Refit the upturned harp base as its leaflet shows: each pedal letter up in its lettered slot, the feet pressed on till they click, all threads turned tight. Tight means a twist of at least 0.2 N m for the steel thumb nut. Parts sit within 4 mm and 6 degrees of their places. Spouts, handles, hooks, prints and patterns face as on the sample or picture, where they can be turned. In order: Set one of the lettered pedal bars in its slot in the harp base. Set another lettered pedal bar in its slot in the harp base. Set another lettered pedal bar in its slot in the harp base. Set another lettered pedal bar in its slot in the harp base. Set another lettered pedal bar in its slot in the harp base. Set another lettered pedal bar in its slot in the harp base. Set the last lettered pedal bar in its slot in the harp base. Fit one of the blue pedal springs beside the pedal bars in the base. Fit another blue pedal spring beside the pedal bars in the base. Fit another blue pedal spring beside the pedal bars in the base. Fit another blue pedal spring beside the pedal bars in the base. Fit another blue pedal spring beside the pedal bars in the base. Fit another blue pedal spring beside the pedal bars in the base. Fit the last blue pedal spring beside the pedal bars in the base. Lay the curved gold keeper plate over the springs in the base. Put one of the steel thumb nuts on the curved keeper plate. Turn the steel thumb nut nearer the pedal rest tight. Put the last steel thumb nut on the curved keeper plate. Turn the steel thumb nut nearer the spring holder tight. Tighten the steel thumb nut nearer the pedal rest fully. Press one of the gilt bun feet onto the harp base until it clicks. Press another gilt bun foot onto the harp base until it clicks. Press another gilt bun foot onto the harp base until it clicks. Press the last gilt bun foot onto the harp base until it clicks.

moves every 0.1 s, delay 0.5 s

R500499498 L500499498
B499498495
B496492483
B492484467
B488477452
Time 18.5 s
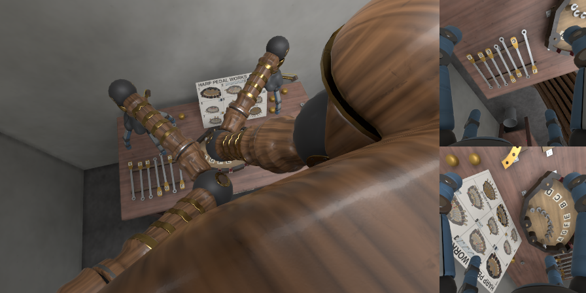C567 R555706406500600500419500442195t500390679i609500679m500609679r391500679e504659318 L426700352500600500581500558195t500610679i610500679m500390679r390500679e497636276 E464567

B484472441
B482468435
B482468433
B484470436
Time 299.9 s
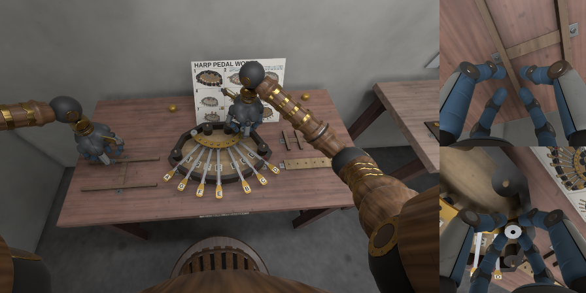C558 R527676383500600500599500511033t500474679i527500679m500526679r474500679e606637322 L387685355501600500548500412038t500529679i529500679m499471678r472500679e337561280 E496558

R502499499500450500500e510475511
R501500499500449500500
R501499499500449501500e507475511
R501499499499450501500
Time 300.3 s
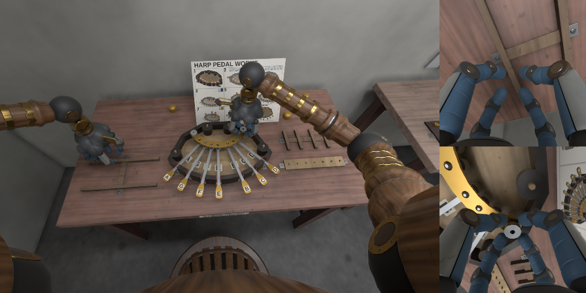C558 R527676383500600500576500565034t500474679i527500679m500527679r474500679e613626327 L387685355501600500548500412038t500529679i529500679m499471678r472500679e336561280 E496558

R501499499500450500500
R501500499500451500500e503479509
R501499499500452500500
R501499499500452500500
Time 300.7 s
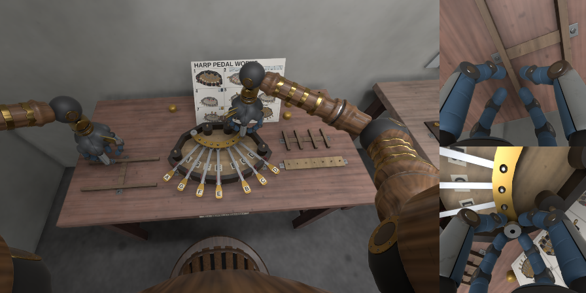C558 R528676383501600500509500600034t500474679i527500679m500527679r474500679e618616331 L387685355501600500548500412038t500529679i529500679m499471678r472500679e336561280 E496558

R501499499500452501500e502481507
R501499499499452501500
R502499499500452500500
R501499499500452500500e499483507
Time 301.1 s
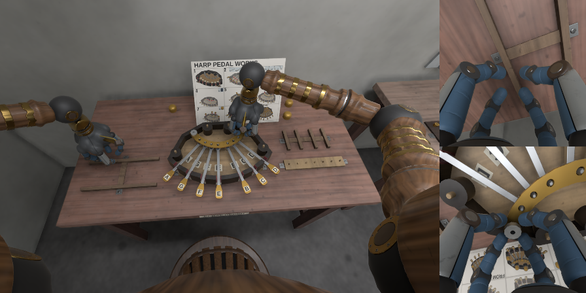C558 R528676383500600500438500578034t500474679i527500679m500527679r474500679e620606335 L387685355501600500548500412038t500529679i529500679m499471678r472500679e336561280 E496558

R501499499500451500500
R501499499500451500500
R501500499500452500500e498485506
R501500499500452500500
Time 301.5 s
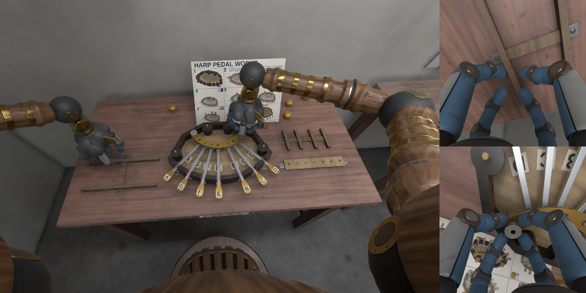C558 R527676383500600500401500516034t500474679i527500679m500527679r474500679e622598338 L387685355501600500548500412038t500529679i529500679m499471678r472500679e336561280 E496558

R501499499500452501500
R501499499500452501500e499486504
R501499499500452500500
R501499499500452500500
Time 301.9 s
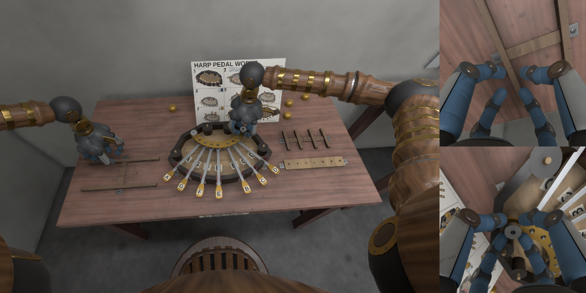C558 R528676383500600500416500445034t500474679i527500679m500527679r474500679e622591341 L387685355501600500548500412038t500529679i529500679m499471678r472500679e336561280 E496558

R501500499500452501500e499489503
R501499500500457501500
R502499499500466500500
R501499499501479500500
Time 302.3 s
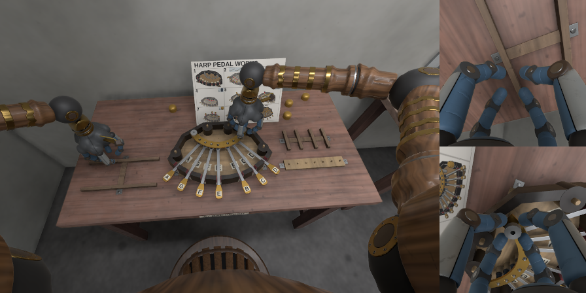C558 R527676383500600500474500403034t500474679i527500679m500527679r474500679e621584342 L387685355501600500548500412038t500529679i529500679m499471678r472500679e336561280 E496558

R501499499501491500500
R501499499500498500500
hold
Rt500505500i494500500m500494500r505500500
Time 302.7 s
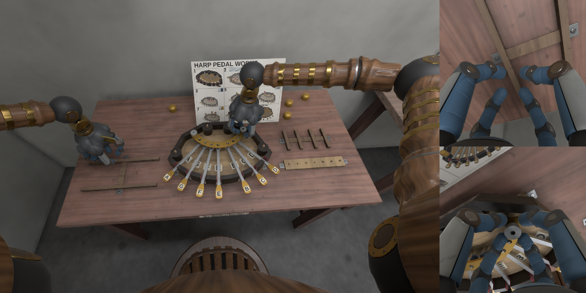C558 R528676383500600500543500410034t500474679i527500679m500527679r474500679e621578344 L387685355501600500548500412038t500529679i529500679m499471678r472500679e336561280 E496558

hold
Rt500506500i494500499m500493499r505500500
Rt500501499i493500499m500493499r500500499
Rt500503499i496500498m500496498r504500498
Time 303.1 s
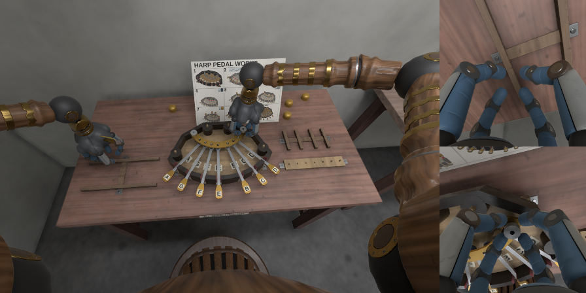C558 R528676383500600500560500420034t500474679i527500679m500527679r474500679e620577344 L387685355501600500548500412038t500529679i529500679m499471678r472500679e336561280 E496558

Rt500506496i491500495m500491495r509500495
Rt500508496i490500494m500489494r512500495
hold
R501499499500506500500m500490495
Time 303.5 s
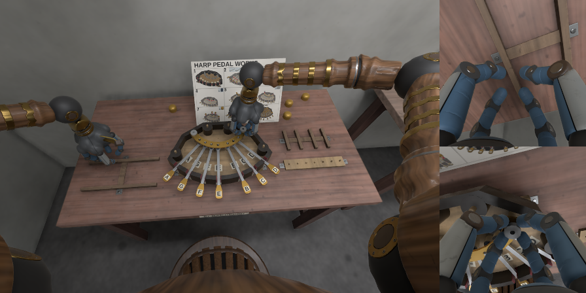C558 R528676383500600500560500420025t500478680i522500680m500522680r477500680e620577344 L387685355501600500548500412038t500529679i529500679m499471678r472500679e336561280 E496558

R501499499500517500500e499504500
R501499499500530500500r510500495
R501499499500541500500e501509498
R501499499500546500500t500508496i488500494m500487493r513500494
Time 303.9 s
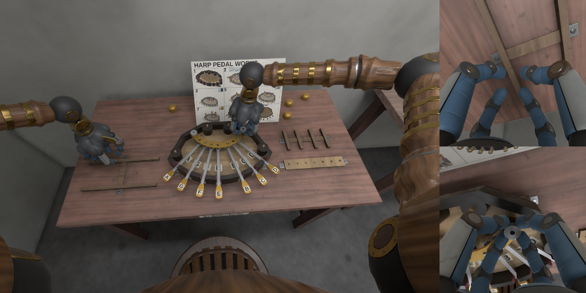C558 R528676383500600500560500420023t500479679i520500679m500521679r478500679e620578344 L387685355501600500548500412038t500529679i529500679m499471678r472500679e336561280 E496558

R501499499500548500500t500509495i487500493m500486492r514500493
R501499499501549500500e500513497
R501499499501549500500
R501499500500549500500t500509496m500486493e498513498
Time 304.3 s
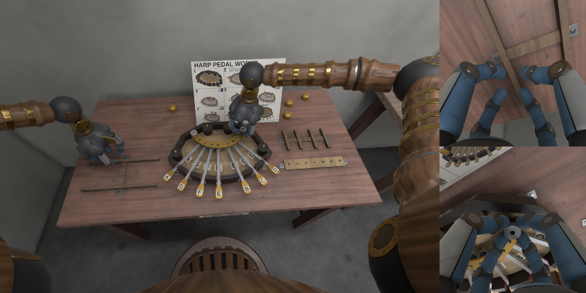C558 R528676383500600500530500405023t500479679i520500679m500521679r478500679e621579344 L387685355501600500548500412038t500529679i529500679m499471678r472500679e336561280 E496558

R501499500500549500500
R501499500500549500500
R501499499500549500500e497515497
R501499500500548500500
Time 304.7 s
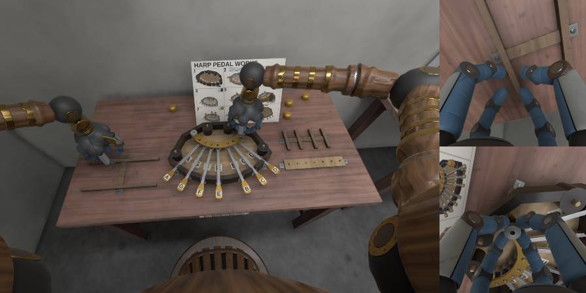C558 R528677383500600500459500409022t500479678i520500679m500521679r478500679e622585342 L387685355501600500548500412038t500529679i529500679m499471678r472500679e336561280 E496558

R501499500500548500500
R501498500500549500500e497517496
R501499500500549500500
R501499499500549500500
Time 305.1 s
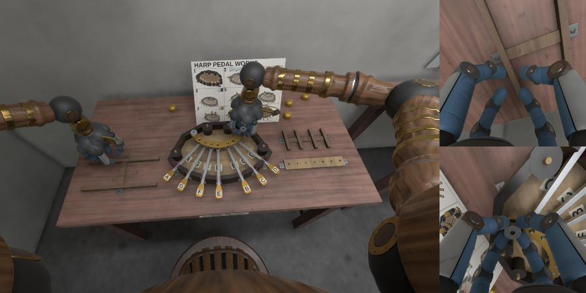C558 R528676383500600500408500461022t500479679i521500679m500521679r479500679e622591340 L387685355501600500548500412038t500529679i529500679m499471678r472500679e336561280 E496558

R502498499500549500500e495517495
R501499499500549500500
R501499499500549500500
R502498499500549500500e493520494
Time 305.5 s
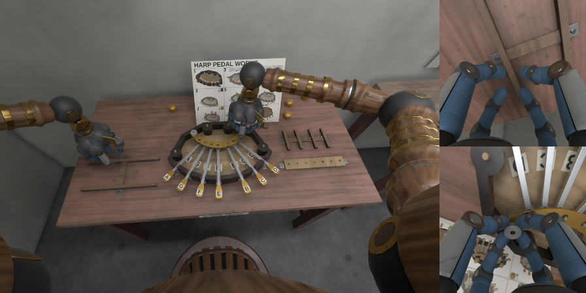C558 R527676383500600500406500534022t500479679i521500679m501521679r479500679e622598338 L387685355501600500548500412038t500529679i529500679m499471678r472500679e336560280 E496558

R501499499500550500500
R501499499500551499500
R501498499500551499500e489521493
R501498499500551500500
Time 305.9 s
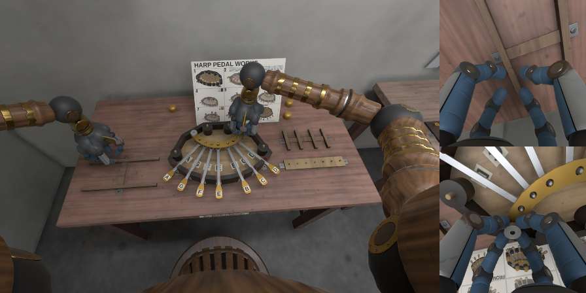C558 R528677383500600500454500589022t500479679i521500679m501521679r479500679e620607335 L387685355501600500548500412038t500529679i529500679m499471678r472500679e336561280 E496558

R501499499501551500500e489522491
R502498499501551500500
R501498499500551500500e485522491
R501498499500551500500
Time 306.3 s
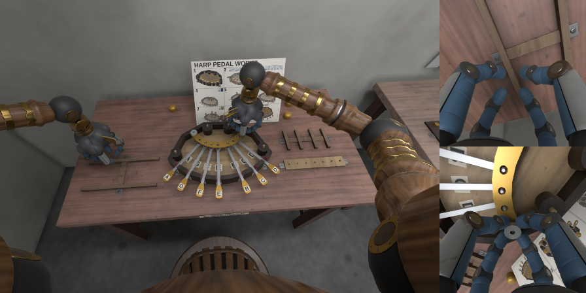C558 R527676383500600499528501596022t500479679i521500679m501521679r479500679e617617331 L387685355501600500548500412038t500529679i529500679m499471678r472500679e336560280 E496558

R501498499500552499500e482522491
R501498499500547499500
R501498499501537499500e486514494
R501498499501523500500
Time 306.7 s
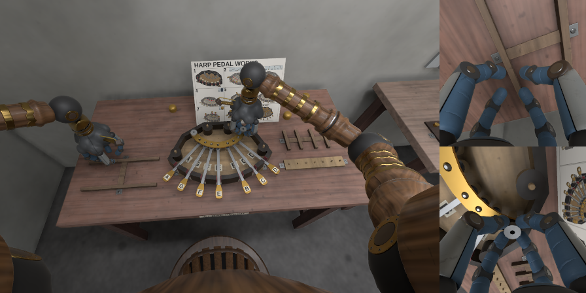C558 R528676383499600500588501548022t500479679i521500679m500520679r479499679e613628326 L387685355501600500548500412038t500529679i529500679m499471678r472500679e336560280 E496558

R501498499500510500500
Rt500508495i489500494m499489494r511500494
Rt500507496i491500495m499491495r509500495
hold
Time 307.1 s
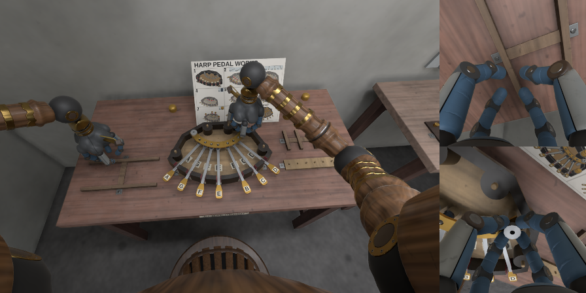C558 R528676383500600499597500477022t500479679i521500679m500521679r479499679e605638321 L387685355501600500548500412038t500529679i529500679m499471678r472500679e336560280 E496558

Rt500507497i491499496
Rm500490495
R501497498
hold
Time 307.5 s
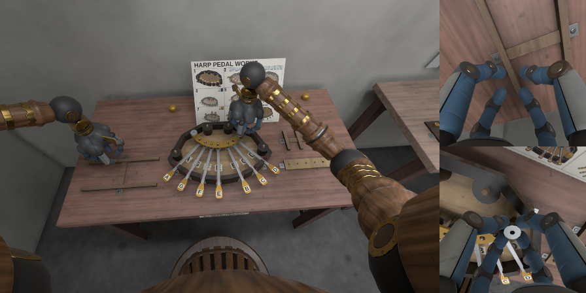C558 R528677383500600499593500463022t500479679i520500679m500521679r478499679e603640320 L387685355501600500548500412038t500529679i529500679m499471678r472500679e336561280 E496558

hold
Rt500506497i492500496m500492496r508501496
R501497499t500502499i497500499m500497499r503500499
Rt500499500i501500500m500501500r499500500
Rt500498500i501500500m500501500r499500500
Ri502500499m500502499r498500499
Rt500498500i502500500m500502500r498500500
Rt500497500i503500500m500503500r497500500
Ri504500500m500503500r498500500
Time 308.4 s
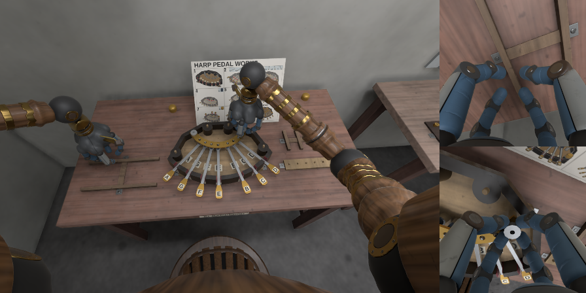C558 R528676383500600500593500464024t500478679i521500679m500522680r477499679e603640320 L387685355501600500548500412038t500529679i529500679m499471678r472500679e336560280 E496558

Ri503500500
hold
R501499499500498500500r500501500
R501499499500488500500
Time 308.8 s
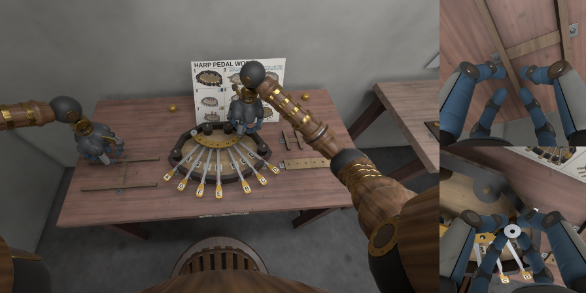C558 R528676383500600500593500464029t500476679i523500679m500524679r475499679e603640320 L387685355501600500548500412038t500529679i529500679m499471678r472500679e336561280 E496558

R501500499501476500500e509488507
R501499499501463500500
R502499499500452500500e517476513
R501499499499448501500
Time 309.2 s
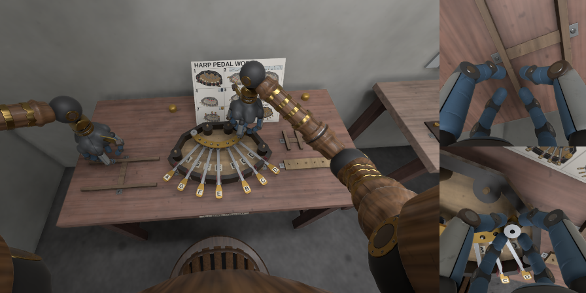C558 R528676383500600500593500464033t500473679i527500679m500526679r474499679e603640320 L387685355501600500548500412038t500529679i529500679m499471678r472500679e336561280 E496558

R501499499499448501500e515474513
R501499499500449501500
R502498499500449500500e512474512
R501499499500449500500
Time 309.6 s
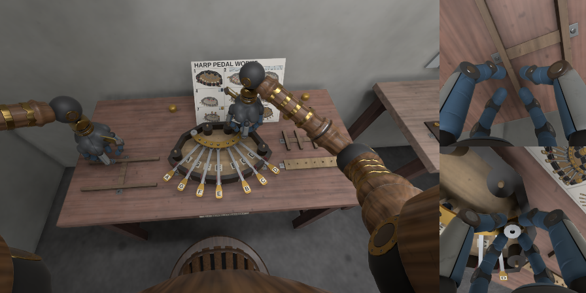C558 R528676383501600500600499507033t500473679i527500679m500526679r474500679e607636322 L387685355501600500548500412038t500529679i529500679m499471678r472500679e336561280 E496558

R501499499500449501500e509475512
R501499499499449501500
R501498500500450500500
R501499499500451500500e504478509
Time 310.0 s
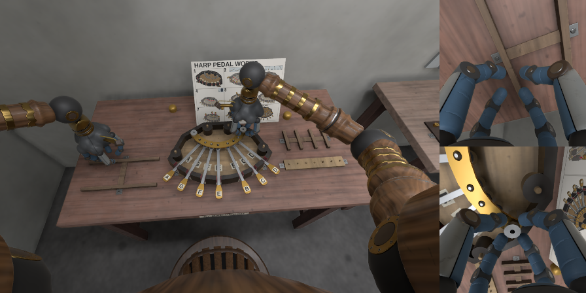C558 R527676383500600500565500576033t500473679i527500679m500526679r474500679e614625327 L387685355501600500548500412038t500529679i529500679m499471678r472500679e336561280 E496558

R501499499500451500500
R501499499500451501500e503479509
R501499499499451501500
R502498500500452500500
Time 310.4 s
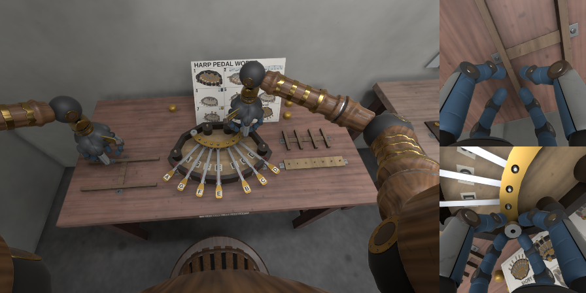C558 R528676383500600500493500600033t500473679i527500679m500526679r474500679e618614332 L387685355501600500548500412038t500529679i529500679m499471678r472500679e336561280 E496558

R501499499500452500500e500480508
R501499499500451500500
R501499499500451500500
R501499499500451500500e499485506
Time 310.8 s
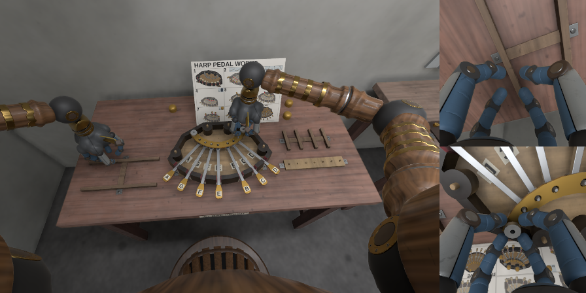C558 R527676383500600500427500568033t500473679i527500679m500526679r474500679e621604336 L387685355501600500548500412038t500529679i529500679m499471678r472500679e336560280 E496558

R501499499500451501500
R501499499500451501500e499483506
R501500499500451500500
R501499499500451500500
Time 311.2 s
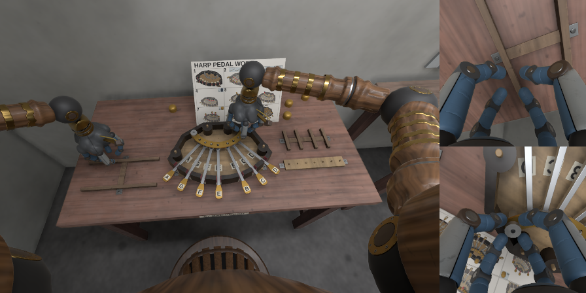C558 R528676383500600500400500501033t500473679i527500679m500526679r474500679e622596339 L387685355501600500548500412038t500529679i529500679m499471678r472500679e336561280 E496558

R501499499500451500500e497486505
R501499498500452500500
R501498499500453500500
R501499499500453501500e497490504
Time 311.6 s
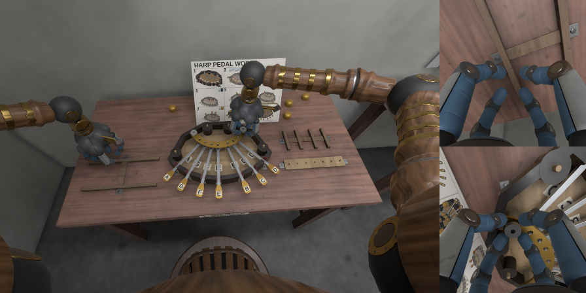C558 R527676383500600500426500432033t500473679i527500679m500526679r474500679e622589341 L387685355501600500548500412038t500529679i529500679m499471678r472500679e336560280 E496558

R501499500500454501500
R501499499500460501500e496490504
R501499499500468500500
R501499499501480500500
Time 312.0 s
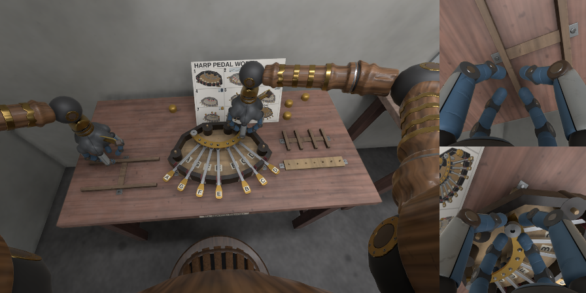C558 R528676383500600500491500400033t500473679i527500679m500526679r474500679e621583343 L387685355501600500548500412038t500529679i529500679m499471678r472500679e336561280 E496558

R501500499500492500500
hold
R501499499t500502500i498500500m500499500r501500500
Rt500506500i494500500m500495500r505500500
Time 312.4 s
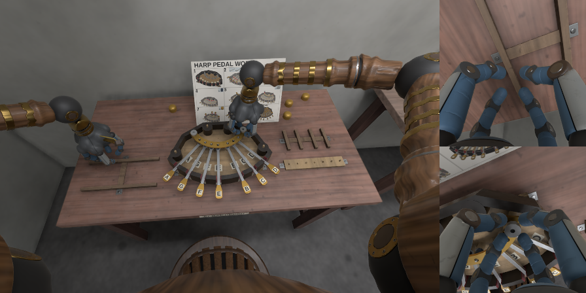C558 R528676383500600500553500415033t500473679i527500679m500526679r474500679e621577344 L387685355501600500548500412038t500529679i529500679m499471678r472500679e336561280 E496558

hold
Rt500506500i494500500m500494500r505500500
Rt500501500i494500500m500494500r505500500
Rt500503498i496500498m500496498r503500498
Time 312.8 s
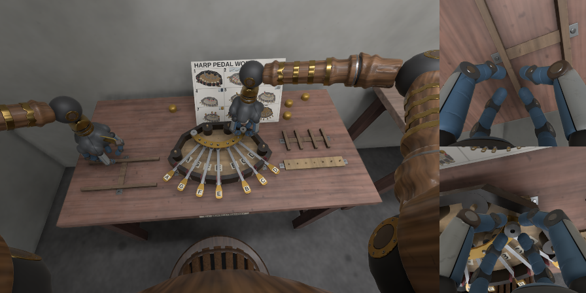C558 R528676383500600500563499422033t500473679i527500679m500526679r474500679e620576345 L387685355501600500548500412038t500529679i529500679m499471678r472500679e336561280 E496558

Rt500507496i491500495m500491495r508500496
Rt500511494i486500491m500487492r513500492
hold
R501499499500508501500m500487493r513500493
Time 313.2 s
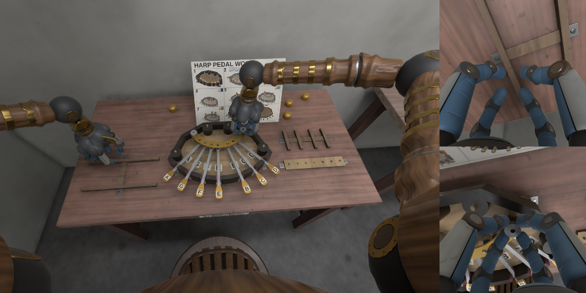C558 R527676383500600500563499422024t500479680i522500680m500522680r478500679e620576345 L387685355501600500548500412038t500529679i529500679m499471678r472500679e336561280 E496558

R501499499501520500500
R501499499501532500500e500507499
R501499499500542500500
R501499499500547500500
R501499499500549500500e499513498
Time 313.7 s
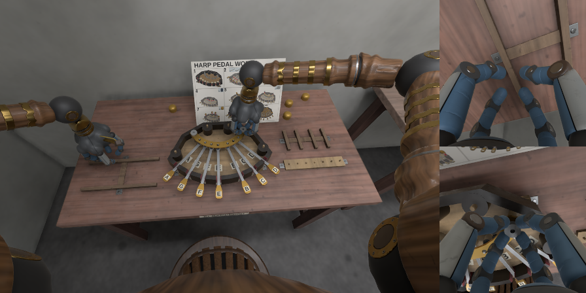C558 R527676383500600500563499422022t500479679i520500679m500521679r479500678e620576345 L387685355501600500548500412038t500529679i529500679m499471678r472500679e336561280 E496558

R501499499500549500500
R501499499500549500500e499512498
R501499499500549500500
R501499499500548500500
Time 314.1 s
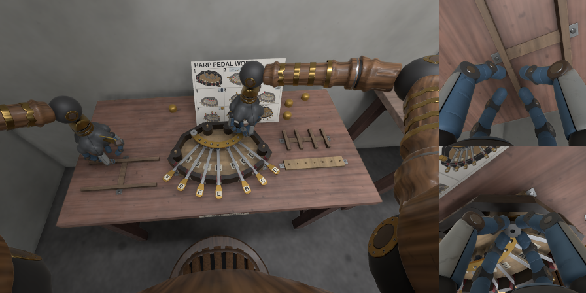C558 R527676383500600500522500402022t500480679i520499679m500521679r479501678e621579344 L387685355501600500548500412038t500529679i529500679m499471678r472500679e336561280 E496558

R501499499500548500500e499516496
R501498499500549500500i487501493m499487493r512498494
R501499499500549500500e497515497
R501499499500549500500
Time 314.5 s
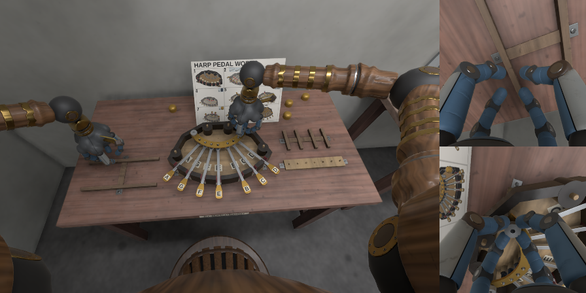C558 R527676383500600500450500413022t500480679i520499679m500521679r479501678e622585342 L387685355501600500548500412038t500529679i529500679m499471678r472500679e336561280 E496558

R501498499500549500500
R501499499500549500500e496517496
R501499499500548500500
R501498499500548500500
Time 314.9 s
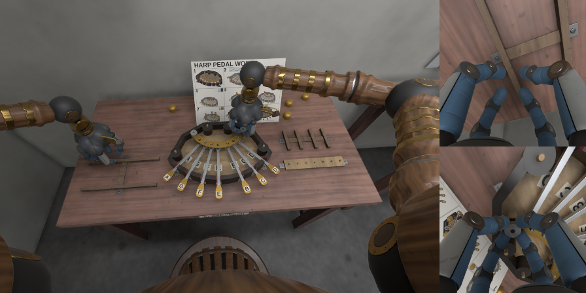C558 R527676383500600500405500470022t500480679i520499679m500521679r479501678e622592340 L387685355501600500548500412038t500529679i529500679m499471678r472500679e336561280 E496558

R501498499500549500500e494518495
R501498499500549500500
R501498499500549500500
R501498499500549500500e493519494
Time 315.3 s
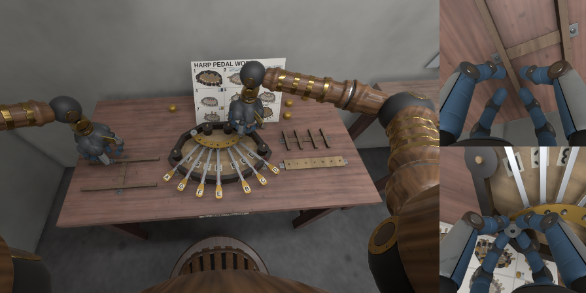C558 R527676383500600500409500543022t500480679i521500679m500521679r479500678e622600337 L387685355501600500548500412038t500529679i529500679m499471678r472500679e336560280 E496558

R501499499500549500500
R501498499500550500500
R501498499500551499500e489521493
R501499499500551499500
